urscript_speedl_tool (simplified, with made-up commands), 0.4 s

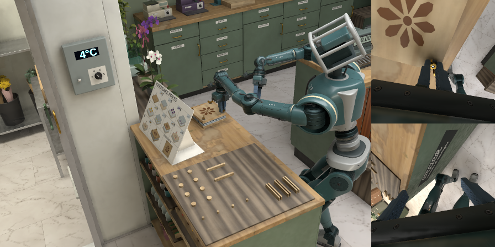R 319 1070 1891, -17 82 -55, 29 57 77, 110. L 115 1103 1843, 0 100 1, 83 0 56, 12. Base. Camera 2034, -5 54 84, 100 9 0

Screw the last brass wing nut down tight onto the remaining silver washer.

right: speedl(in_tool([0.000, 0.000, 0.000, 0.00, 0.00, 0.00]), a=5)
right: rq_move(0)
left: speedl(in_tool([0.000, 0.000, 0.000, -0.01, -0.01, -0.80]), a=5)
left: rq_move(156)
set_base([0.000, 0.000, 0.000])
